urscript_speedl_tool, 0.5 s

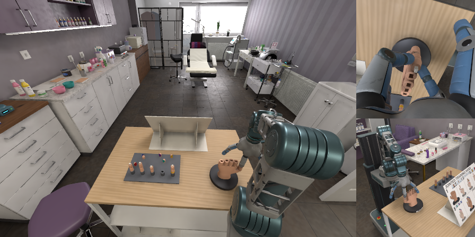R 332 592 430, 0 100 0, -57 0 -82, 15, tips 0 -16 156, 97 0 156, 0 18 157, -97 0 155. Base. Camera 753, 0 59 81, 100 0 0

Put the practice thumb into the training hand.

speedl(in_tool([-0.001, 0.000, 0.024, 0.00, 0.00, 0.00]), a=5)
rq_move(255)
set_thumb([0.000, 0.000, 0.000])
set_index([0.000, 0.000, 0.000])
set_middle([0.000, 0.000, 0.000])
set_ring([0.000, 0.000, 0.000])
set_base([0.000, 0.000, 0.000])
